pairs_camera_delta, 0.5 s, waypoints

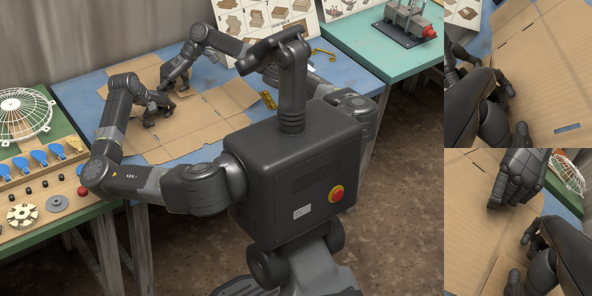R -159 -174 1903, -11 75 66, -83 29 -47, 25, tips 16 19 106, 16 75 108, 6 43 74, -10 40 66, -21 39 60. L -195 -80 1818, -3 71 71, -73 47 -50, 26, tips 16 -18 106, 16 -75 107, 6 -44 74, -10 -40 66, -21 -39 60. Base. Camera 1211, 3 -72 -69

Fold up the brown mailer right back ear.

R: position x=+31 y=-42 z=-12 rotation rx=-3.6 ry=-3.6 rz=+3.5 grip=+1 thumb thumb_x=+1 thumb_y=+0 thumb_z=+0 index index_x=-1 index_y=+0 index_z=+0 middle middle_x=+0 middle_y=+0 middle_z=-1 ring ring_x=+0 ring_y=+0 ring_z=+0 little little_x=+0 little_y=+0 little_z=+0 | L: position x=+0 y=+12 z=+10 rotation rx=-0.8 ry=+0.2 rz=+0.1 grip=+1 thumb thumb_x=+0 thumb_y=+0 thumb_z=+1 index index_x=-1 index_y=-2 index_z=+2 middle middle_x=+0 middle_y=+0 middle_z=+0 ring ring_x=+0 ring_y=+0 ring_z=+0 little little_x=+0 little_y=+0 little_z=+0 | base forward=+0 left=+0 turn_left=+0.0
